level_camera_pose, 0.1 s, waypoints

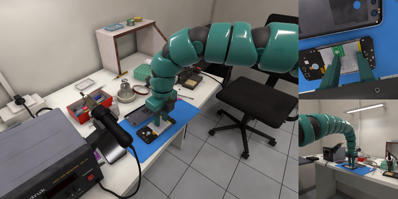R 34 450 422, 0 100 1, 72 -1 69, 30. Camera 472, -1 64 77, 100 2 0
R508612355500600501572499569030

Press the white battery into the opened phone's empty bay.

R508614355500600501572500569030
